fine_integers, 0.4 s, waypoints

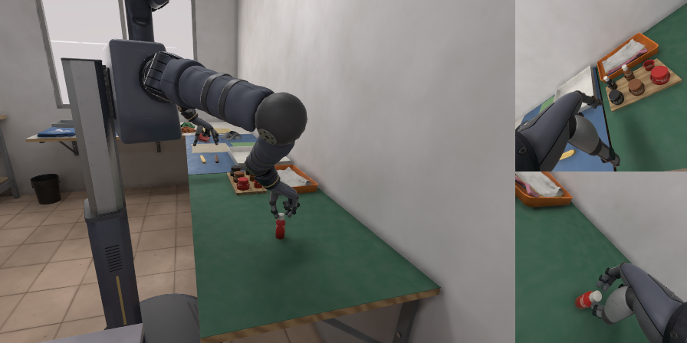R 390 -288 92, 0 0 -100, 99 -11 0, 29, tips 16 27 123, 23 72 125, 6 71 124, -10 40 65, -21 39 59. L 376 355 201, 0 0 -100, -99 11 0, 96, tips 15 11 123, 24 -101 126, 6 -104 126, -10 -40 66, -21 -39 59. Base. Camera -120 -930 522, 51 80 -33, 85 -53 3
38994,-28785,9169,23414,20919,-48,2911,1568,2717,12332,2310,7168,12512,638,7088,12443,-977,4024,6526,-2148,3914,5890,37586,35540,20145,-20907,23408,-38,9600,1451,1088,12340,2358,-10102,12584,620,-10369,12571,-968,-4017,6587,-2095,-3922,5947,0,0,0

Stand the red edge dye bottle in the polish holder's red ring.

38997,-28821,8309,23413,20909,-48,3175,1488,2281,12416,2374,7002,12478,639,7021,12489,-974,4019,6634,-2106,3916,5923,37581,35544,20141,-20910,23405,-37,9600,1457,1095,12347,2376,-10398,12477,615,-10391,12568,-974,-4014,6589,-2151,-3931,5899,0,0,0
